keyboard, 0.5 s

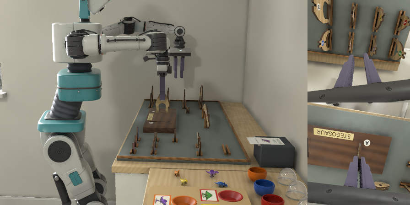R 46 355 1818, 1 100 -1, 7 1 100, 5. L 149 294 2170, 0 100 0, -98 0 -21, 25. Base. Camera 466, 0 20 98, 100 -1 0

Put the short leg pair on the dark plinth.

R> r2 z19
